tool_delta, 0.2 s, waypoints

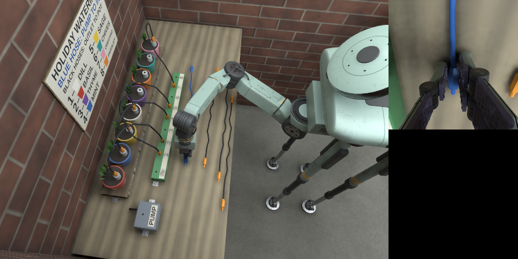R -40 1109 437, -1 99 -16, 100 0 -5, 14. Base. Camera 1131, 0 89 45, 100 0 0

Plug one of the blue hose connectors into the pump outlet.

R499500492500502497486 B500500500
